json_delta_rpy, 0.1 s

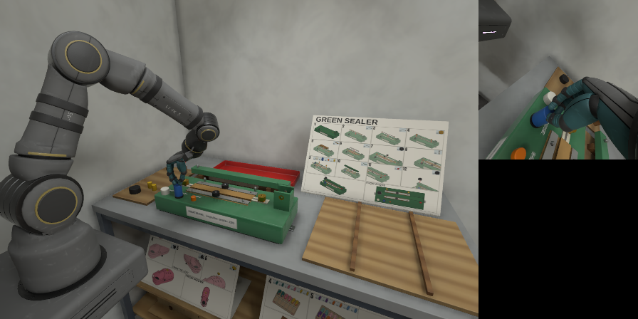R 406 -8 114, -1 6 -100, 2 100 6, 4, tips 13 31 104, 20 48 105, 5 47 104. Base. Camera -125 -499 437, 84 43 -34, 44 -90 -3

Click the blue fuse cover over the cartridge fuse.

{"arm": {"position": {"x": -0.6, "y": 0.0, "z": -2.8}, "grip": 0.00, "thumb": {"thumb_x": 0.1, "thumb_y": 3.2, "thumb_z": -0.8}, "index": {"index_x": -0.2, "index_y": -1.7, "index_z": -0.1}, "middle": {"middle_x": -0.4, "middle_y": -1.4, "middle_z": -0.3}}}
